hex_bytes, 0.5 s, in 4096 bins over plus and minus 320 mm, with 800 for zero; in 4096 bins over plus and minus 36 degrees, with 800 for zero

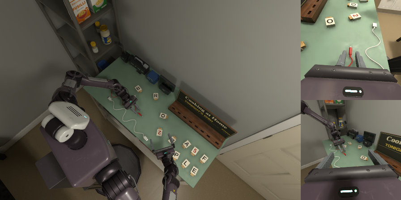R 88 1161 255, -27 19 94, 96 -4 28, 110. L -73 1350 512, 57 66 -49, -65 0 -76, 28. Base. Camera 1389, 2 91 41, 100 -2 0

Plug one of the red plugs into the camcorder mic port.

8017FE7FD8008008000007C18098BE7EB80580CBE7800800800
